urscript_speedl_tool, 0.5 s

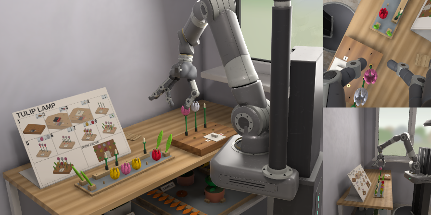R 39 615 1801, -19 94 -27, -91 -7 41, 43, tips 0 -35 176, 30 117 164, 0 32 179, -30 123 158. Base. Camera 1608, -2 33 94, 100 6 0

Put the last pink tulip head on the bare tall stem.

speedl(in_tool([0.186, 0.054, 0.130, -0.17, 0.05, 0.43]), a=5)
rq_move(182)
set_thumb([0.000, 0.000, 0.000])
set_index([0.000, 0.009, -0.009])
set_middle([0.000, 0.000, 0.000])
set_ring([0.000, 0.000, 0.000])
set_base([0.000, 0.000, 0.000])
